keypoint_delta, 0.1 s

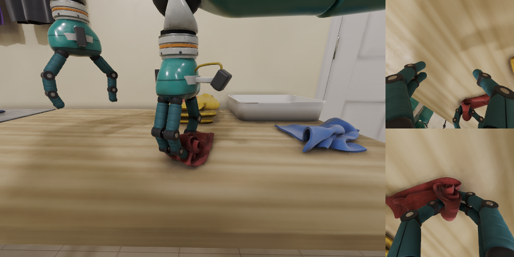R -19 119 279, 2 100 3, -49 3 -87, 17, tips 0 -16 143, 12 17 145, -12 18 145. L -236 44 376, 1 100 0, 69 -1 72, 91, tips 0 54 146, 12 -54 147, -12 -54 147. Base. Head 0 17. Camera 927, 0 30 96, 100 0 0

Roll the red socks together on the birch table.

R508498511483502477490497488t500503499i500497499m500496499 L500500500503500503497500497t500500500i500500500m500500500 B500500500
